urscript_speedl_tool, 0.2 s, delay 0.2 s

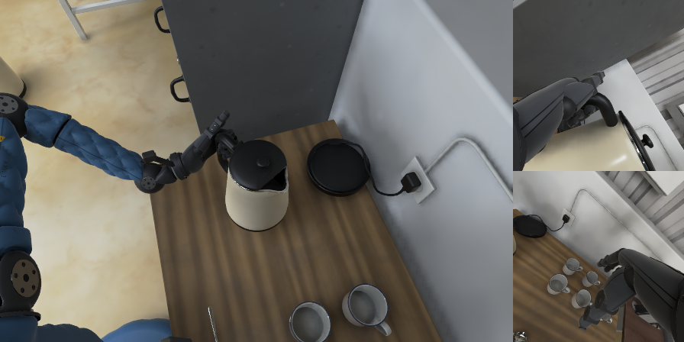R 39 488 -44, 0 100 0, 96 0 28, 96, tips 17 -13 122, 29 106 124, 6 107 125, -18 107 121. L -44 642 390, 94 -20 -27, -29 -6 -96, 0, tips 66 -96 79, 24 -39 76, 6 -40 68, -13 -39 75. Camera 874, -1 89 46, 100 1 0

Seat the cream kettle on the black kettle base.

speedl(in_tool([-0.003, 0.008, 0.003, 0.00, 0.00, 0.00]), a=5) # right
rq_move(0) # right
set_thumb([0.000, 0.000, 0.000]) # right
set_index([0.000, 0.000, 0.000]) # right
set_middle([0.000, 0.000, 0.000]) # right
set_ring([0.000, 0.000, 0.000]) # right
speedl(in_tool([-0.019, -0.056, 0.077, 0.69, 0.04, 0.14]), a=5) # left
rq_move(255) # left
set_thumb([0.000, 0.000, 0.000]) # left
set_index([0.000, 0.000, 0.000]) # left
set_middle([0.000, 0.000, 0.000]) # left
set_ring([0.000, 0.000, 0.000]) # left
